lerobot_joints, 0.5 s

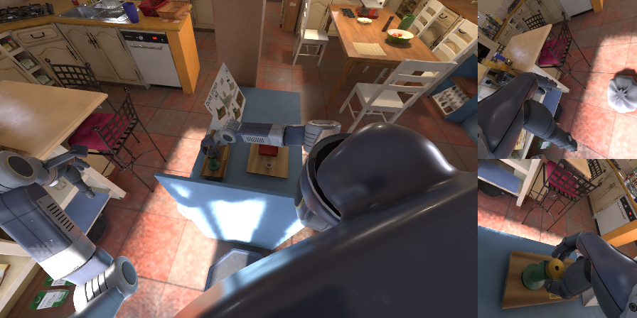R joints 53 60 -103 75 56 -35 11, 564 -216 994, -1 0 -100, 92 39 0, 41, tips 16 19 124, 24 75 126, 6 75 126, -10 40 64, -21 39 56. L joints 0 37 -1 101 0 -101 1, 546 190 1209, 0 0 -100, -100 0 0, 96, tips 15 12 123, 21 -106 124, 4 -106 125, -13 -107 122, -28 -104 102. Torso joints 813. Base. Head -36 56. Camera 93 -42 1662, 46 -33 -83, -58 -81 0
{"right_j1.pos": 53.3, "right_j2.pos": 60.2, "right_j3.pos": -102.6, "right_j4.pos": 75.1, "right_j5.pos": 56.5, "right_j6.pos": -35.3, "right_j7.pos": 10.7, "right_grip.pos": 42, "right_thumb_x.pos": 15.6, "right_thumb_y.pos": 19.1, "right_thumb_z.pos": 124.4, "right_index_x.pos": 24.2, "right_index_y.pos": 74.7, "right_index_z.pos": 125.9, "right_middle_x.pos": 6.2, "right_middle_y.pos": 74.5, "right_middle_z.pos": 125.6, "right_ring_x.pos": -9.7, "right_ring_y.pos": 40.4, "right_ring_z.pos": 63.9, "right_little_x.pos": -21.2, "right_little_y.pos": 39.3, "right_little_z.pos": 56.1, "left_j1.pos": 0.0, "left_j2.pos": 36.7, "left_j3.pos": -1.0, "left_j4.pos": 101.4, "left_j5.pos": 0.0, "left_j6.pos": -101.1, "left_j7.pos": 1.0, "left_grip.pos": 100, "left_thumb_x.pos": 15.0, "left_thumb_y.pos": 12.0, "left_thumb_z.pos": 123.1, "left_index_x.pos": 21.1, "left_index_y.pos": -105.7, "left_index_z.pos": 124.2, "left_middle_x.pos": 4.0, "left_middle_y.pos": -106.2, "left_middle_z.pos": 125.3, "left_ring_x.pos": -12.6, "left_ring_y.pos": -106.9, "left_ring_z.pos": 121.5, "left_little_x.pos": -28.2, "left_little_y.pos": -104.4, "left_little_z.pos": 102.2, "t1.pos": 812.8, "forward.pos": 0.0, "left.pos": 0.0, "turn_left.pos": 0.0, "pan.pos": -35.5, "tilt.pos": 55.6}

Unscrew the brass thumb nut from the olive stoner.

{"right_j1.pos": 42.7, "right_j2.pos": 45.5, "right_j3.pos": -87.0, "right_j4.pos": 77.9, "right_j5.pos": 10.8, "right_j6.pos": -69.3, "right_j7.pos": 72.2, "right_grip.pos": 42, "right_thumb_x.pos": 15.9, "right_thumb_y.pos": 19.6, "right_thumb_z.pos": 124.4, "right_index_x.pos": 24.9, "right_index_y.pos": 75.3, "right_index_z.pos": 125.9, "right_middle_x.pos": 6.2, "right_middle_y.pos": 74.6, "right_middle_z.pos": 125.6, "right_ring_x.pos": -9.8, "right_ring_y.pos": 40.2, "right_ring_z.pos": 65.8, "right_little_x.pos": -21.3, "right_little_y.pos": 39.3, "right_little_z.pos": 58.8, "left_j1.pos": 0.0, "left_j2.pos": 36.7, "left_j3.pos": -1.0, "left_j4.pos": 101.3, "left_j5.pos": 0.0, "left_j6.pos": -101.0, "left_j7.pos": 1.0, "left_grip.pos": 100, "left_thumb_x.pos": 15.0, "left_thumb_y.pos": 12.0, "left_thumb_z.pos": 123.1, "left_index_x.pos": 21.1, "left_index_y.pos": -105.7, "left_index_z.pos": 124.2, "left_middle_x.pos": 4.0, "left_middle_y.pos": -106.2, "left_middle_z.pos": 125.3, "left_ring_x.pos": -12.6, "left_ring_y.pos": -106.9, "left_ring_z.pos": 121.5, "left_little_x.pos": -28.2, "left_little_y.pos": -104.4, "left_little_z.pos": 102.2, "t1.pos": 813.1, "forward.pos": 0.0, "left.pos": 0.0, "turn_left.pos": 0.0, "pan.pos": -35.4, "tilt.pos": 55.6}
